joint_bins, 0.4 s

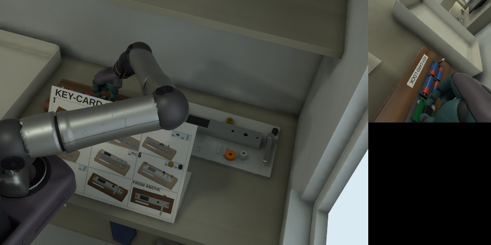R joints 47 82 72 91 -46 56 -74, 516 75 882, 1 -3 -100, -17 99 -3, 5, tips 16 33 123, 16 62 125, 7 45 63, -10 42 56, -22 41 51. Torso joints 739. Base. Camera -358 -563 1938, 63 26 -73, 46 -88 9

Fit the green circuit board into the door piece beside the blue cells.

129 122 132 129 133 132 129 8 128 128 128 128 127 127 128 128 128 128 128 128 128 128 128 128 128 128 128
